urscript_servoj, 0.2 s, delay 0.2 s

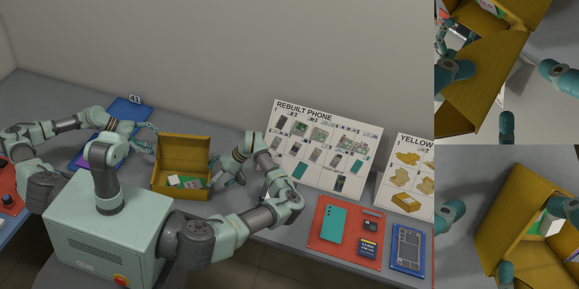R joints 68 35 -71 82 -111 95 88, 526 -114 874, -14 48 -87, -23 83 50, 89, tips 0 -52 146, 47 24 147, -45 25 147. L joints 61 56 -72 95 -65 49 77, 539 152 943, 23 -86 -45, 31 50 -81, 70, tips 0 43 147, 37 -21 146, -37 -21 146. Torso joints 360. Base. Camera -528 -424 2151, 68 20 -71, 34 -94 6
servoj([1.1824, 0.6049, -1.2359, 1.4395, -1.9346, 1.6596, 1.5384]) # right
rq_move(96) # right
set_thumb([0.000, -0.052, 0.146]) # right
set_index([0.047, 0.024, 0.147]) # right
set_middle([-0.045, 0.025, 0.147]) # right
servoj([1.0683, 0.9693, -1.2529, 1.6623, -1.1383, 0.8558, 1.3403]) # left
rq_move(130) # left
set_thumb([0.000, 0.043, 0.147]) # left
set_index([0.037, -0.021, 0.146]) # left
set_middle([-0.037, -0.021, 0.146]) # left
set_torso([0.360])
set_base([0.000, 0.000, 0.0000])

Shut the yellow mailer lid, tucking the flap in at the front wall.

servoj([1.1821, 0.6064, -1.2390, 1.4477, -1.9454, 1.6552, 1.5468]) # right
rq_move(105) # right
set_thumb([0.000, -0.053, 0.146]) # right
set_index([0.043, 0.018, 0.147]) # right
set_middle([-0.046, 0.022, 0.147]) # right
servoj([0.9115, 0.9359, -1.0527, 1.5360, -0.7690, 0.9425, 1.2930]) # left
rq_move(116) # left
set_thumb([0.000, 0.047, 0.147]) # left
set_index([0.041, -0.023, 0.146]) # left
set_middle([-0.041, -0.023, 0.146]) # left
set_base([0.000, 0.000, -0.0001])
